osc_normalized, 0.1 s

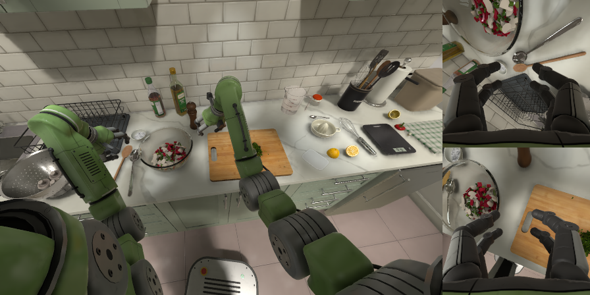R 618 122 1106, 25 35 -90, 54 -82 -17, 53, tips 18 -35 146, 18 34 146, -18 34 146, -18 -34 146. L 472 457 1113, 44 8 -89, -83 42 -37, 53, tips 18 34 147, 18 -34 146, -18 -34 146, -18 34 146. Camera 109 10 1621, 62 7 -78, 11 -99 0

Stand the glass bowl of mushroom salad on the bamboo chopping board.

[0.003, 0.105, -0.017, 0.017, 0.018, -0.007, 0.16, 0.000, 0.000, 0.000, 0.000, 0.000, 0.000, 0.000, 0.000, 0.000, 0.000, 0.000, 0.000, 0.024, -0.060, -0.027, 0.079, 0.013, -0.166, 0.17, 0.000, 0.000, 0.000, 0.000, 0.000, 0.000, 0.000, 0.000, 0.000, 0.000, 0.000, 0.000]
